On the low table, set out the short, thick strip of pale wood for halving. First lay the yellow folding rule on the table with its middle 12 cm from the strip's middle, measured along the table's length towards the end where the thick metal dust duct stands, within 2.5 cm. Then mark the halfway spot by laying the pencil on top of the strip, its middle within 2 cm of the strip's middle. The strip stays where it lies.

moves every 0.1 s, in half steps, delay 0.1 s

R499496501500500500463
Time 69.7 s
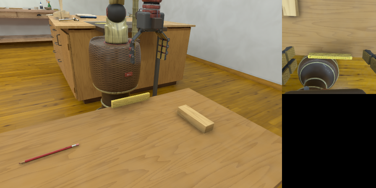C527 R510554417500600500419500442132e479427501

R499502504
R495508509500496500500
R491520516500488500500
R488526519500476500500
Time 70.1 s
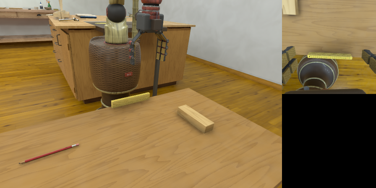C527 R509556418500600501421500439124e479427501

R485532522500468500500
R487530520499464499500
R487528520500464500500
R487528520500464500500
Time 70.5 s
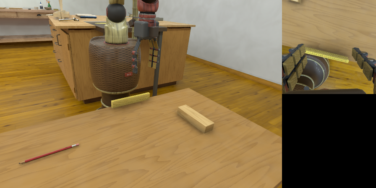C527 R507562422500600500436500423095e479428501

R488528519500462500500
R487528520500462500500
R487528520499464501500
R487528520497464500500
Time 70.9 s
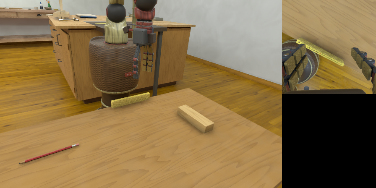C527 R504570426500600501461500408095e478429500

R488528519499464499500
R488528519500464500500
R487530520500464500500
R487530520500462500500
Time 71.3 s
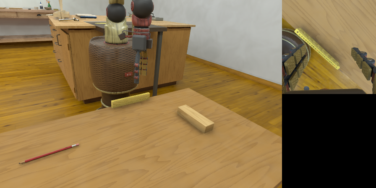C527 R501576430500600500487500401095e478431499

R485528519500462500500
R488528519500464500500
R487528520500464500500
R488528519500464500500
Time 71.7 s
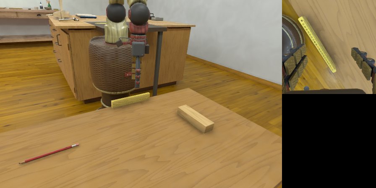C527 R499583434500600500514500401095e478433498

R488528519500464500500
R488528519500464500500
R487528520499464501500
R485530522499464501500
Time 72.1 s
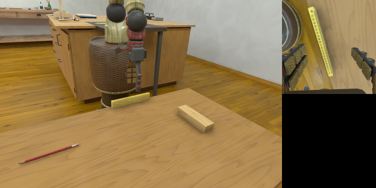C527 R496589437500600500539500408095e478435496

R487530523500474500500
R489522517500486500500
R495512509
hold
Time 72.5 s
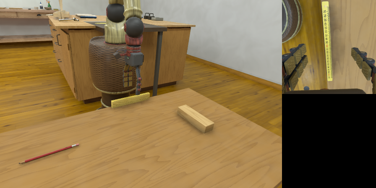C527 R494595440500600500551500414095e478437495

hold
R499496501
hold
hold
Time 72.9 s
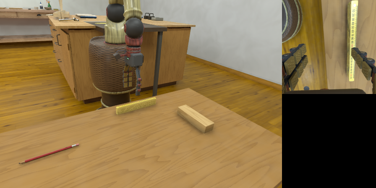C527 R494595441500600500551500414095e478437495

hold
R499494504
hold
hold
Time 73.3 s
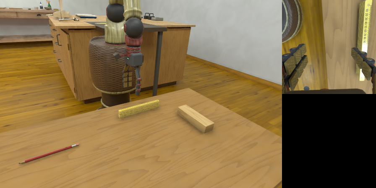C527 R494595441500600500551500414095e477437495

hold
R503498494
R508500486
R516502471499498499500
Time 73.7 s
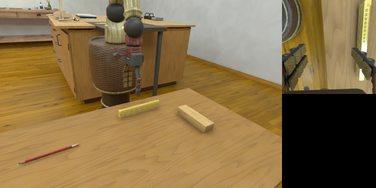C527 R494595440500600500551500414095e478437494

R522506455
R532510439500498500500
R537514428
R535522437
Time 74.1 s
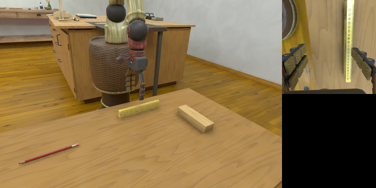C527 R500598428500600500552501414095e481444487

R527530451499498499500
R515534475
R504534493
R499526501
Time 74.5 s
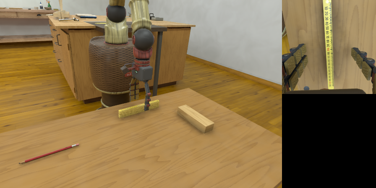C527 R504605421500600501553501415095e484451481

R499518501
hold
R500502503
hold
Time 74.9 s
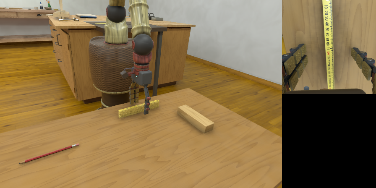C527 R504608421500600500553500415095e484453480

hold
R499496501500500500460
R499496501500500500460
R499496501500500500460
hold
R501496501
R501496501500500500460
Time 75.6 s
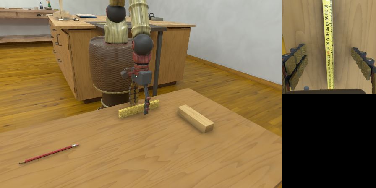C527 R504608421500600500553500415088e484453480

R500496503500500500460
R499498501500500500460
R499498501500500500460
R500496503500500500460
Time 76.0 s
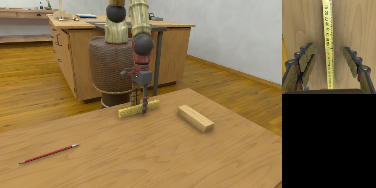C527 R504608421500600500553500415053e484453480

R500496503499500499460
R500496503499500499468
hold
R500496500
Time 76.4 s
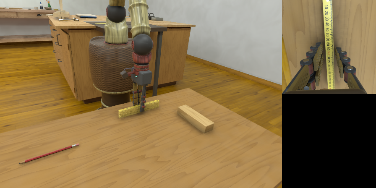C527 R504608421501600500553500415018e484453480

hold
hold
hold
hold
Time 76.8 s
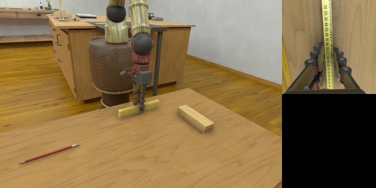C527 R504608421501600500553500415015e484453480

hold
hold
R500486503
R501474501499502501500
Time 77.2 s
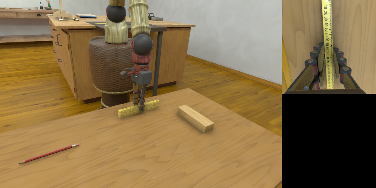C527 R504608421501600500553500415015e484453480

R510456493499506501500
R519450485501512501500
R526458478501524499500
R527474476501534499500
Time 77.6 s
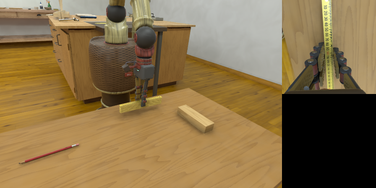C527 R507600418500600500547500412015e484450482

R526486478500538500500
R526490478500540500500
R528494479500540500500
R527494476499540499500
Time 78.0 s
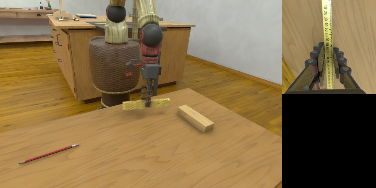C527 R513598413500600500517500402015e487451480

R526496478499540499500
R526496478499540499500
R526496478500540500500
R526496478500538500500
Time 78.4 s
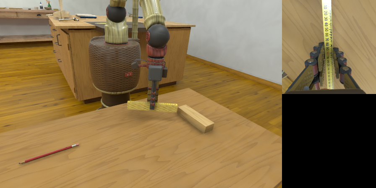C527 R518598408500600500488500401015e490455478

R526496478499538499500
R526496481499540499500
R526494478499540499500
R526496478500540500500
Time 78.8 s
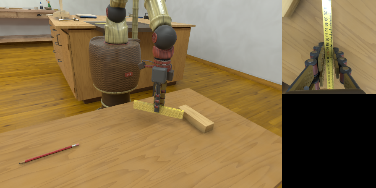C527 R524598403500600500461500408015e493458476

R526496478500540500500
R528496479500540500500
R526494478499540499500
R526498478499540499500
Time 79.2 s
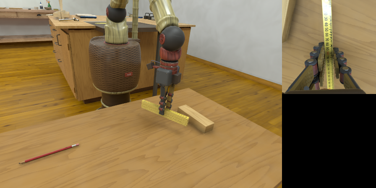C527 R530598398500600500436500423015e496463474

R526500478499540499500
R526502478500538500500
R527514476500532500500
R527526476499526499500
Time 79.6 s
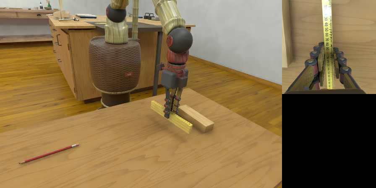C527 R535600393500600500418500443015e499469471

R519528485499516499500
R508520494
R499510501
hold
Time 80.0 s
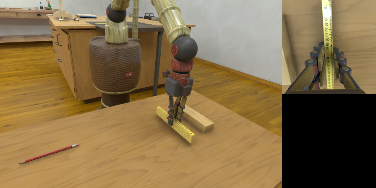C527 R538605390500600500414500449015e501474469

hold
hold
hold
R500500503
R500504503
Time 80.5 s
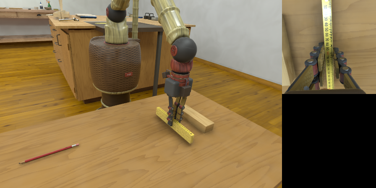C527 R538605390500600500414500449015e500474469

R500508503
R500508503
R499508501
R499506501
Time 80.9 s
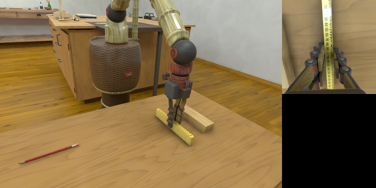C527 R538608390500600500414500449015e501476468

R499506501
R500508503500500500500
R500496503
hold
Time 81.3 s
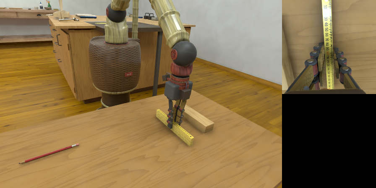C527 R538608390500600500414500449015e501477468

R497496503
hold
hold
hold
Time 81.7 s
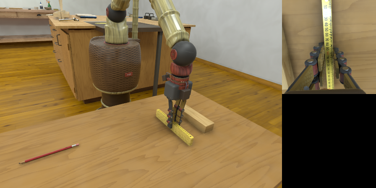C527 R538608390500600500414500449015e501476468

R500496503500500500519
hold
hold
hold
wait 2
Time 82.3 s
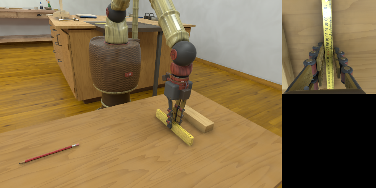C527 R538608391500600500414500449025e501476468

hold
hold
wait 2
R499486501
R499474501500500500494
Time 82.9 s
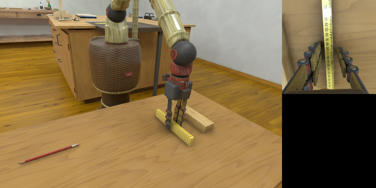C527 R538608391500600500414500449034e501476468

R493452499
R484436496500502500500
R458432486500510500500
R431444477500518500500
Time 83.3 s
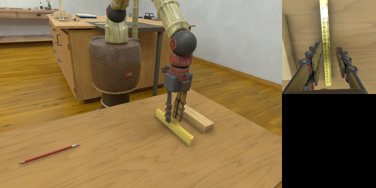C527 R534597389500600500413500451028e498469470

R415468470500528500500
R415486468501534501500
R417496469501538501500
R418496470500538500500
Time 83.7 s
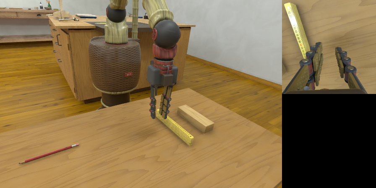C527 R517593382500600501404500472028e488467467

R417494472499540501500
R417494472499540501500
R418496470499538501500
R418498470500538500500
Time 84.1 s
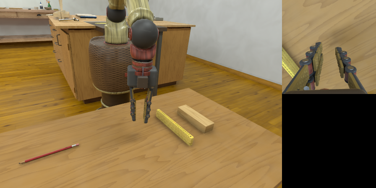C527 R500593376500600500400500500028e479468464

R420498472500538500500
R420496472499538501500
R418496473499538501500
R417496472499538501500
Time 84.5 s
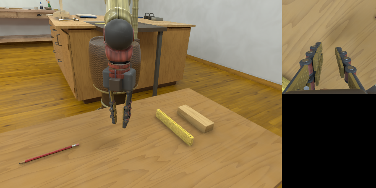C527 R483593370500600500404500527028e471471461

R418494470500538500500
R420496472500538500500
R418496470499538501500
R417494472499540501500
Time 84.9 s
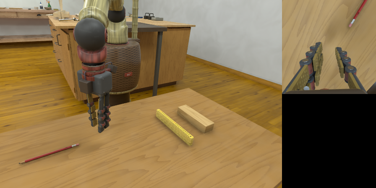C527 R468593364500600501413500549028e464475458

R420494472499540501500
R420496472500538500500
R420496472499538501500
R417500472499538501500
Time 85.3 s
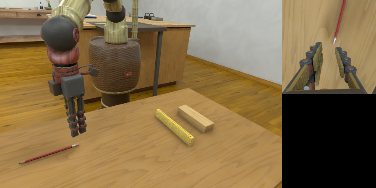C527 R449593357500600501433500574028e453483454

R417512472499534501500
R418530473499528499500
R443550482499516499500
R470558491499506501500
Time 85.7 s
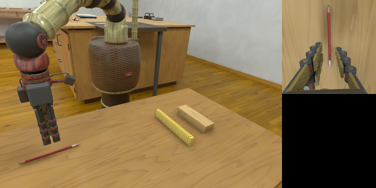C527 R433599351501600501449500586028e444498451

R492546500
R500528503
R502508504
hold
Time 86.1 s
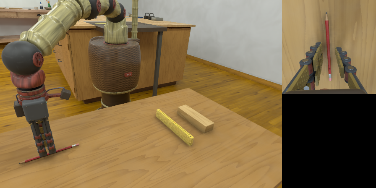C527 R432607350500600501449499586028e444505450

hold
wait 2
R504498504
R506502505
R506506505
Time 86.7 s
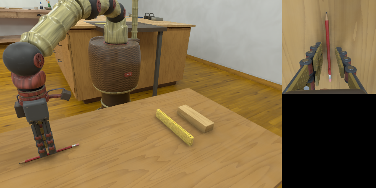C527 R432607350500600500449500586028e444505450

R506506505
R506506505
R503506506
R500508506
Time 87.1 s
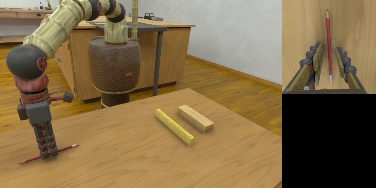C527 R433609350500600500449500586028e445507450

R500508506
R500508506500498500500
R500506506
R500496506500500500500
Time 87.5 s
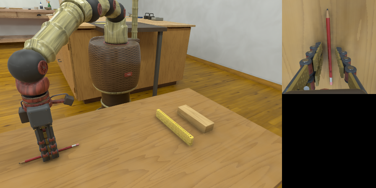C527 R433611350500600500448500586028e445509450

hold
hold
hold
hold
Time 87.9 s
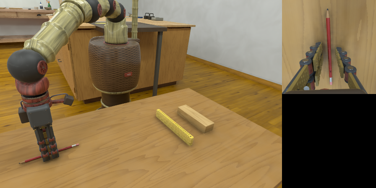C527 R433611350500600500449500586028e445508450

hold
R500498506
R500500506
hold
hold
R500500506500500500490
R500500506500500500490
R500500506500500500490
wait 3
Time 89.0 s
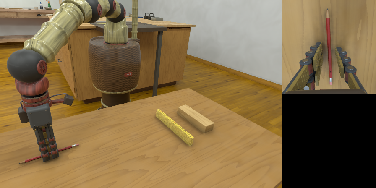C527 R433611350500600500449500586028e445509450

hold
hold
R502500504499500501482
hold
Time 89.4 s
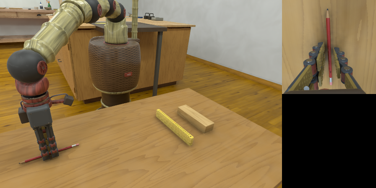C527 R433611350500600500449500586018e445508450

hold
hold
hold
hold
